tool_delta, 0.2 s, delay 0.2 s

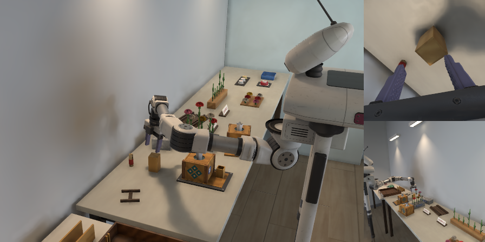R -125 818 1557, -16 99 2, 69 12 -72, 65. Base. Camera 1742, 1 40 92, 100 -2 0

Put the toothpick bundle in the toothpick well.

R474453516503496566500 B500500500
